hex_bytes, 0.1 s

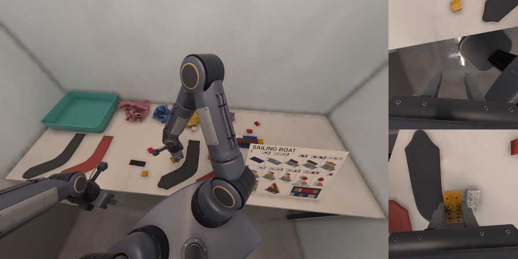R -101 724 320, 0 100 0, -53 0 85, 31. L -340 610 91, 0 100 0, 94 0 -35, 44. Base. Head -33 55. Camera 811, 0 82 58, 100 0 0

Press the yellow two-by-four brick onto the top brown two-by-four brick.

6DE7BD7CB7FF805863FEA80080080080080080099D800800800800800
